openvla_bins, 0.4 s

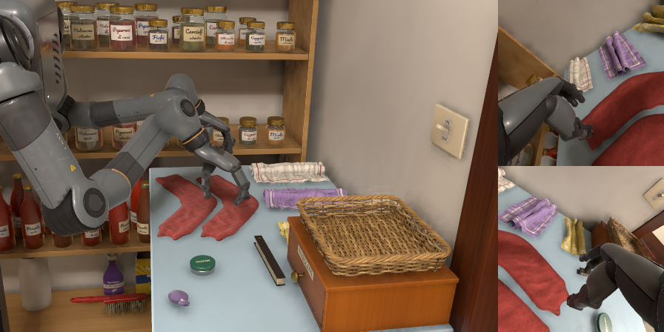R -61 67 1269, -3 94 35, 99 7 -10, 68, tips 17 8 124, 29 103 125, 6 82 125, -16 83 121. L -97 -35 1553, -4 94 35, -90 12 -42, 50, tips 17 -16 124, 27 -81 125, 6 -83 125, -16 -83 121. Base. Camera 630, 4 -93 -36

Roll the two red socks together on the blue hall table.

121 147 160 128 135 131 162 128 130 128 128 128 128 128 125 128 128 125 128 128 150 143 128 121 126 117 128 128 128 128 130 128 128 132 128 128 132 128 128 128 128
